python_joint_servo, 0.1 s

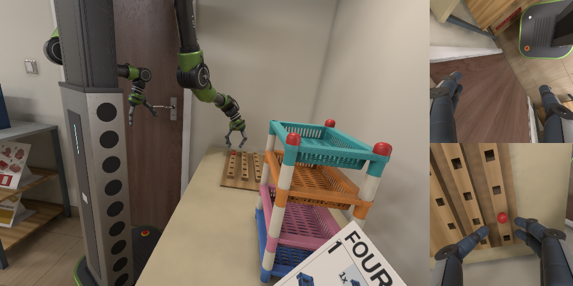R joints -10 10 64 -42 -67 -92, 528 -212 87, 0 0 -100, -44 90 0, 43, tips 0 -31 145, 12 30 147, -12 30 147. L joints -6 -39 125 0 -109 0, 208 208 191, 29 -3 -96, -95 9 -29, 126, tips 0 75 145, 12 -74 147, -12 -74 147. Torso joints 841. Base. Camera -393 -795 437, 75 59 -31, 64 -76 8
right.servo_j([-0.171, 0.176, 1.120, -0.731, -1.176, -1.606])
right.gripper.move(0.043)
right.move_thumb(0.000, -0.031, 0.145)
right.move_index(0.012, 0.030, 0.147)
right.move_middle(-0.012, 0.030, 0.147)
left.servo_j([-0.099, -0.686, 2.184, 0.003, -1.898, 0.001])
left.gripper.move(0.126)
left.move_thumb(0.000, 0.075, 0.145)
left.move_index(0.012, -0.074, 0.147)
left.move_middle(-0.012, -0.074, 0.147)
torso.move(0.841)
base.move(0.000, 0.000, 0.000)

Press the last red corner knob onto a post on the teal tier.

right.servo_j([-0.172, 0.175, 1.119, -0.733, -1.174, -1.603])
